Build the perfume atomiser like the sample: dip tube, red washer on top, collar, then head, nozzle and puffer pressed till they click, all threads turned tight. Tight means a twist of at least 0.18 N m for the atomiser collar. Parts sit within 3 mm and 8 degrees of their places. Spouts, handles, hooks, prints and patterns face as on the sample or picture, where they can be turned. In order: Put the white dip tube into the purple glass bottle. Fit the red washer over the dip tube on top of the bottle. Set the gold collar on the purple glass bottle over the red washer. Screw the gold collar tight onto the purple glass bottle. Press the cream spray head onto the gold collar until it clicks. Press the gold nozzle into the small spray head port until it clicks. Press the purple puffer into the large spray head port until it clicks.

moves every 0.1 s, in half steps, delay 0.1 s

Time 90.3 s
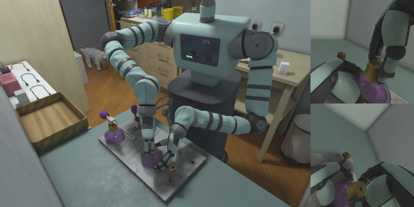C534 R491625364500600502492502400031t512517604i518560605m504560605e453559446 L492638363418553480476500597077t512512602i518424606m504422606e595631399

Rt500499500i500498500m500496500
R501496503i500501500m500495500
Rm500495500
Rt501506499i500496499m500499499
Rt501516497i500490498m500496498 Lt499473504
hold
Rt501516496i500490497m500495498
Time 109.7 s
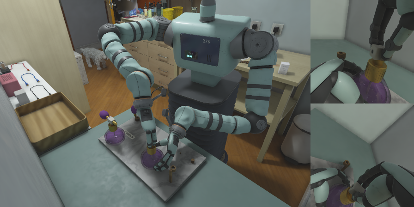C534 R491617364502600499513498401012t512526604i519550605m504552605e451552448 L492638363418553480476500597081t513514601i518421606m504420606e595631399

R503498503 Lt500505497i500488497m500489499
Lt500503499i500486496m500488498
Lt501500500i500490496m499491497
Rt504527488i497484493m500490496 Lt501497502i500497498
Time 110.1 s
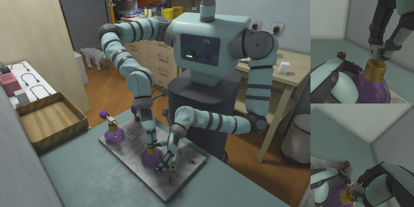C534 R491617364502600499513498401012t512526604i519550605m504552605e451551448 L492638363418553480476500597081t512519599i518408603m504409605e595631399

Rt501510497i499494498m500497499 L507494503t501496502e502506505
Rt500499500i501500500m500501500 L515488505e507510514
Rt500499500i501501500m500501500 L525480507e514512522
Rt500499500i501502500m500502500 L535476510t499499500
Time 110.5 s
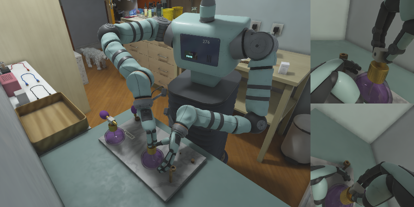C534 R491617364502600499513498401016t512524604i519552605m504553605e451552448 L495636363418553480476500597081t514515601i518407602m503407603e596632400

Rt500499500i501502500m500502500 L541472512
R501494503t500495500i501505500m500506500 L542470510
R501488503t501490500i499509500m500508500 L542470510
R501480503t501493500 L539472511
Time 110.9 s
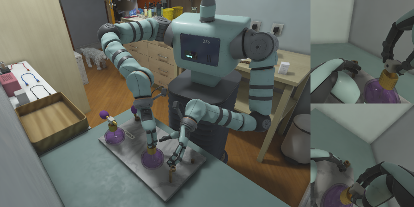C534 R491617364502600499513498401020t512522604i520555605m504556605e451551449 L502631365418553480476500597081t513514601i518407602m503407603e602634404

R501470503i498505500 L531478510
R501462503t500500501 L518486508
R501464503t500501500m499500500e504476500 L507492503
R499474502t500501500 Le500498491
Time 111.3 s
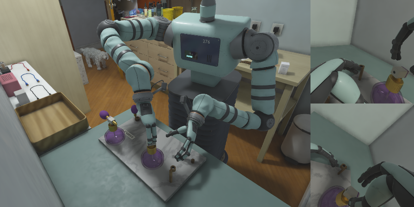C534 R492611364502600498513498401034t513515604i518562605m504562606e451548449 L509627367418553480476500597081t513514601i518407602m503407603e607634406

hold
hold
L501498503
R503496503
hold
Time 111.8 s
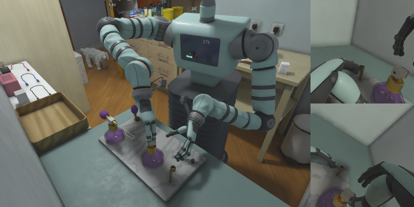C534 R491608364502600499513498401033t513516604i518562605m503562606e451545450 L509627367418553480476500597081t513514601i518407602m503407603e607634405

hold
Rt500499500i500501500
Rt500493501i500508501m501505500
Rt500484501i501518501m501513501
Rt500478499i502520500m502522500
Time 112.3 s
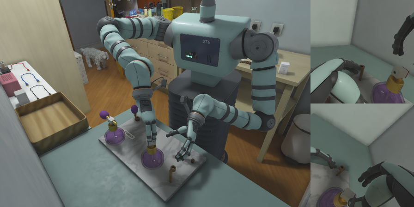C534 R492608364502600499513498401041t513513605i518567606m504565606e451545450 L509627367418553480476500597081t513514601i518407602m503407603e608634405

Rt500480498i502518498m502522500
Rm501515499
hold
hold
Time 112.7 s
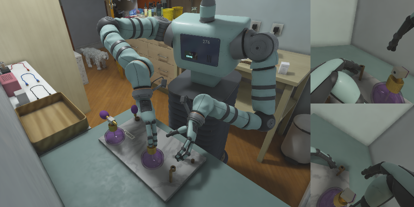C534 R492608364502600499513498401081t513491604i520588605m505589606e451545450 L509627367418553480476500597081t513514601i518407602m503407603e608634405

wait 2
Li501501501m501500500
Lt500498501i501502502m501502501
Lt500497502i502503502m502503502
hold
Li501502501m501502501
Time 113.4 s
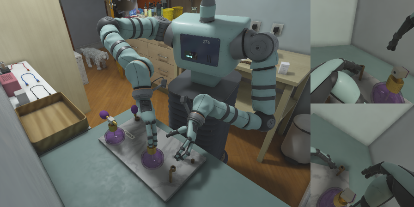C534 R492608364502600499513498401081t513490603i520589604m505590606e451545450 L509627367418553480476500597081t513513602i519409603m504408604e608634405

hold
hold
hold
R496496509t500504501i500495501m500495500 L501486503t500494501i500506501m500506500
R489496519 L501474503t500489501i500511501m500511500
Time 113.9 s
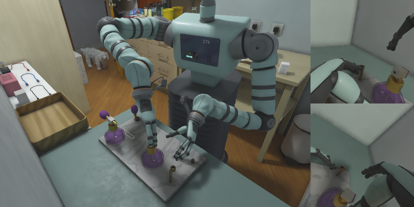C534 R492608364502600499513498401081t513490603i520589604m505590606e451545450 L509627367418553480476500597081t513511603i520411604m505410605e608634405

R476494533500502500500t500507501i500494501 L496466509499502497500t500487501i500512501m500512500
R467492549i500496500m500496500 L492462518498506495500t500487500i500512500m500512500
R455492565502504501500m500496500 L489476524494516489500t500487500i500511500m500512500e488490479
R448492575t500509501i500496500m500495500 L485492528490524482500t500487500i500511500m500512500e498484466
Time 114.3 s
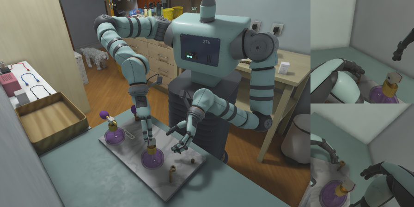C534 R488608369501600498513498401075t513496605i520582606m505585606e446544456 L509622368418554481477500597064t513499604i520423606m505422605e604634405

R444490580502504501500t500501500i500500499m500499500 L483500532488528479500t500487500i500511500m500512500e497484468
R443490582502504501500t500507501i500497501m500496500 L483502536488528477500t500489500i500512500m500512500e493486473
R443488582502504501500t500496499i500502500m500500499 L483502538490528478500t500497500i500502500m500502500e490484473
R446488579m500501500 L483502538490528478500t501484496i499509498m500508498e486484474
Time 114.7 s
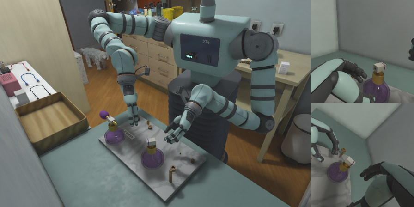C534 R474606387501600499509499400066t513501605i520579605m505580605e437541473 L505621375425565492498511599031t513482605i520439606m505438605e603631399

R454492567502502501500m500502500 L483502538490528478500t500498500i500503500m500504500
R462494553504502502500t500498500 L483502536489528480500t500494499i500505499m500504499
R474494537504502502500 L482502536489528480500t502483494i499511497m500510497
R487496523502502501500 L482502536490528478500t500499500i500501500m500501500
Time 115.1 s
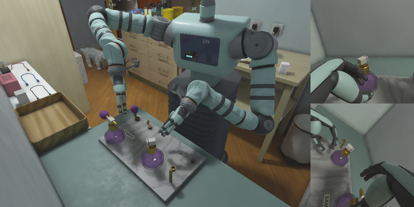C534 R464605401500600499507499400070t513498604i520581605m505581605e432539489 L501623384436577501521517596018t513475604i520444605m505444605e599628394

R495496511 L483502538490528478500t499507502i501496501m500497501e470482475
L483502538490528478500m500495502
L481502537491528481500
L480500539491530481500
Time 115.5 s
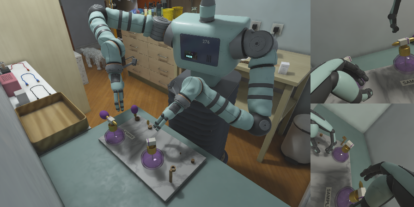C534 R462604404500600500507500400071t513498605i520581605m505581605e431539493 L497624392450587506544519588018t513475604i520445605m505445605e593625390

L483500538490528478500
L483502538490528478500
L482502540489528480500
L482504540489528480500e457478489
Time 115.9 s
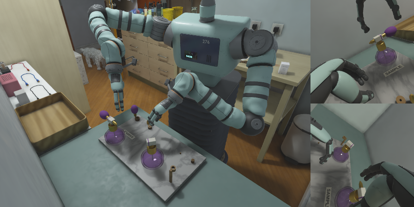C534 R462604404500600500507500400071t513498605i520581605m505581605e432539493 L493626401467594508565516575021t512477604i520444605m505444605e584622388

L482504540490528478500
L483502538490528478500
L482502540489528480500
L482504540491528481500
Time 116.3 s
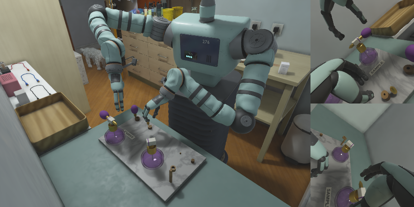C534 R462604404500600500507500400071t513498605i520581605m505581605e431539493 L489627408482598506579511560021t512477604i520444605m505444605e574618387

L485506533493524481500
L488510525493520486500
L495514515495512491500
L501516507
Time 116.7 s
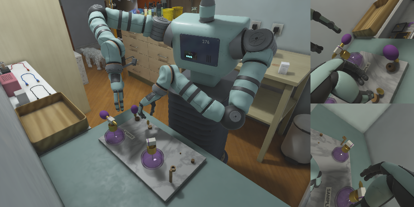C534 R461604404500600500507500400071t513498605i520581605m505581605e431539493 L485630416499600501591501542021t512477604i520444605m505444605e566614388

L503510503
L502502501
hold
hold
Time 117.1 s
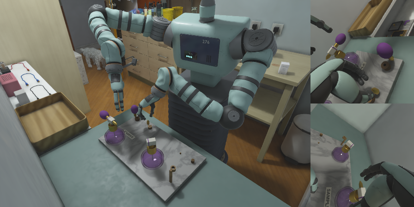C534 R462604404500600500507500400071t513498605i520581605m505581605e431539493 L485632417500600500592500540021t512477604i520444605m505444605e565614389

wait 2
L504496500
R504496500
L504498500
hold
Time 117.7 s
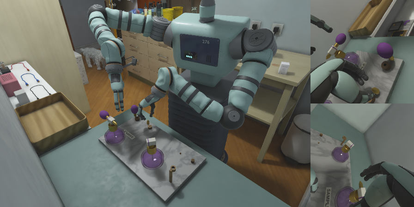C534 R462604404500600500507500400071t513498605i520581605m505581605e432539493 L485632417500600500592500540021t512477604i520444605m505444605e566614389

hold
hold
L504504502
L504514502
L504522500
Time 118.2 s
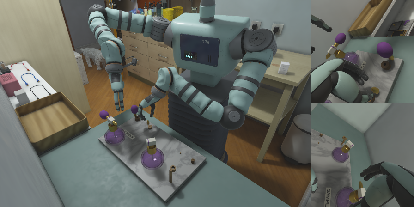C534 R462604404500600500507500400071t513498605i520581605m505581605e432539492 L485633417500600500592500540021t512477604i520444605m505444605e566615389

L504524500499500502500
L502520501
L502516501
L504508502
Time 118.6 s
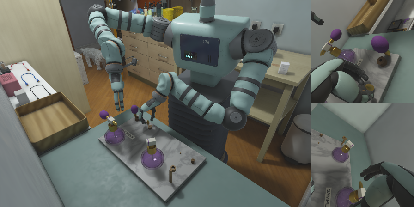C534 R462604404500600500507500400071t513498605i520581605m505581605e432539492 L486638417500600500592501540021t512477604i520444605m505444605e568616389

hold
hold
hold
Lt500495500i500504500m500505500
hold
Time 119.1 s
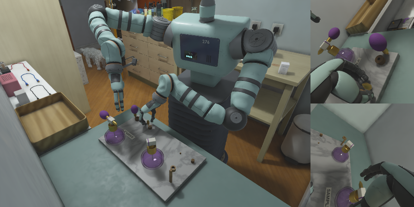C534 R462604404500600500507500400071t513498605i520581605m505581605e432539492 L486640417500600500592500540021t512477604i520444605m505444605e569617389

Lt500495500i500505500m500505500
L502498501t500495500i500505500m500505500
Lt500496500i500505500m500505500
Lt500496500i500505500m500505500
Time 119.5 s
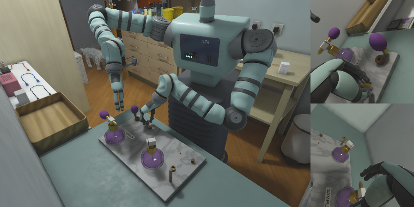C534 R462604404500600500507500400071t513498605i520581605m505581605e432539492 L486640417500600500592500540008t513471605i520450605m505451605e569617389

Lt500499500i499501500m500501500
Lt501494498i499501499m500501499
Lt501490497i499503499m500503498
Lt501491497
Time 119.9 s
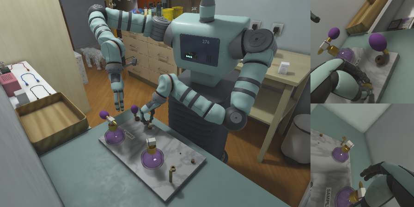C534 R462604404500600500507500400071t513498605i520581605m505581605e432539492 L486640417500600500592500540007t513471605i520451606m505452606e569617389

Li499505498m500505498
hold
hold
R509498495500506500500 L503486499t501490497i499505499m499505498
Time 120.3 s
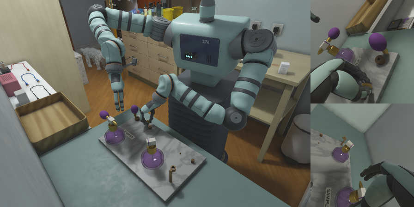C534 R462604404500600500507500400071t513498605i520581605m505581605e432539492 L486640417500600500592500540005t513470604i520451605m506453605e569617389

R515498487500514500500 L503476499502498501500t501489497
R524498476500524500500 L507468494505496504500i499506498
R529496469500532500500 L510466487507492510500e510494487
R533496467499536502500 L514472480510486518500
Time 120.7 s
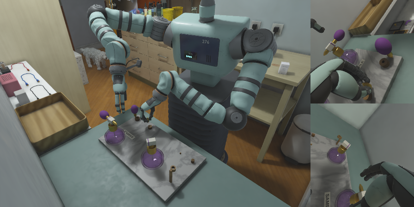C534 R465604401500600500493500400071t513498605i520581605m505581605e432539488 L486635416497600502591502542004t513469605i520451606m505453605e569616389

R533496467499538502500 L516482474514482522500
R534496465500538500500 L518488471517480525500
R531496466498536499500 L519488469517480525500
R531496466497536501500 L519488469515480525500
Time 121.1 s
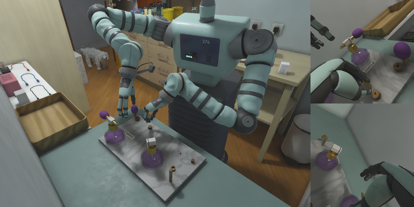C534 R472604393500600500465501406071t513498605i520581605m505581605e437537474 L488632410480597511583511555004t513469605i521451605m505453605e577619387

R530496468499536502500e543482436 L516488470514480526500
R532496468500536500500 L516488470516478527500
R533496467500536500500 L518488471517478525500
R530498468500536500500 L518490471517480525500
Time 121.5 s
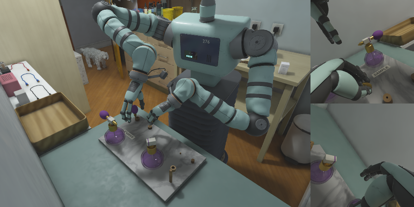C534 R478604385500600500441500419071t513498605i520581605m505581605e446533460 L491629404459589518570518569004t513469605i521451605m505453605e589622387

R530498468498536499500 L518490471517480525500
R530498468499536502500 L517490473515478525500
R528496467499536502500 L514490474515478525500e539516520
R530496468498536499500 L514490474516480527500
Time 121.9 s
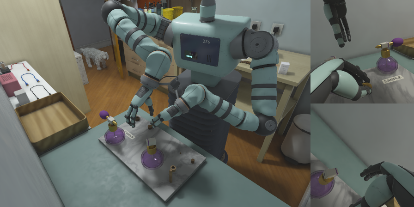C534 R484604377500600500421500439071t513498605i520581605m505581605e459531448 L494627397440577521554520582004t513469605i521451605m505453605e600627392

R529496469498536499500 L515490472516480527500
R528496469500536500500 L517490473517478525500
R528496467500536500500 L516490474517478525500
R527498470499534502500 L513490475515480525500
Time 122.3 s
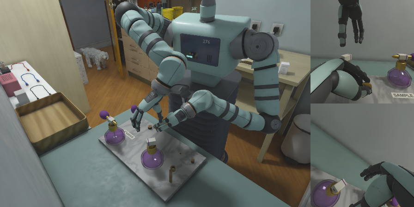C534 R491604370501600500407501463071t513498605i520581605m505581605e473532439 L497625390423561519537518591004t513469605i521451605m505453605e608630398

R523500478499532502500 L513490475515480525500
R515506487498520499500 L513490475517478525500e512516541
R507512494 L512490475517478525500
R502510501 L512490475515478525500
